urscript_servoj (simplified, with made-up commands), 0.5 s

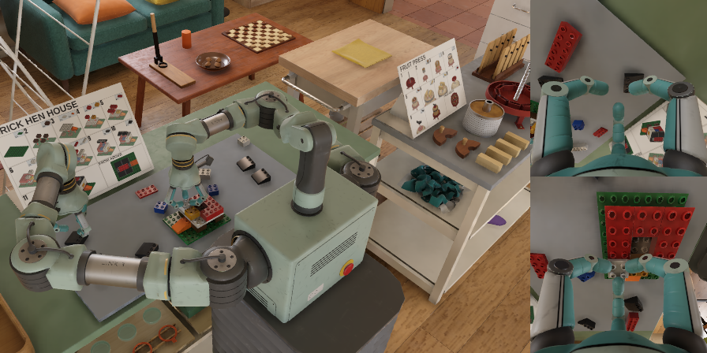R joints 93 12 -92 97 -122 108 81, 461 11 910, 0 -1 -100, -86 50 0, 22, tips 0 -19 133, 17 9 133, -17 9 133. L joints 90 49 -81 90 -133 123 63, 532 317 950, 0 0 -100, 43 90 0, 32, tips 0 24 132, 21 -12 132, -20 -12 132. Torso joints 313. Base. Camera -456 632 1965, 53 -54 -65, -68 -73 6
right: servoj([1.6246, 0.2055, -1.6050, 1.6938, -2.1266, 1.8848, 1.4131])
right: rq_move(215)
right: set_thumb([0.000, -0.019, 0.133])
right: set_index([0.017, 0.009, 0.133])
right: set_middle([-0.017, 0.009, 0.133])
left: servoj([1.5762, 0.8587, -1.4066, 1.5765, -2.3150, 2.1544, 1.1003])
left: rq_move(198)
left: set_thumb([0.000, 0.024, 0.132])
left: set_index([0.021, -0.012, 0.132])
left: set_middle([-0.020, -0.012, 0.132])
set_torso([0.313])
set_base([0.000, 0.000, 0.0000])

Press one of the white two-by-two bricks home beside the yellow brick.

right: servoj([1.6217, 0.2072, -1.6063, 1.6952, -2.1281, 1.8827, 1.4136])
right: rq_move(216)
right: set_thumb([0.000, -0.021, 0.133])
right: set_index([0.017, 0.010, 0.133])
right: set_middle([-0.017, 0.010, 0.133])
left: set_index([0.020, -0.012, 0.133])
set_base([0.000, 0.000, 0.0002])
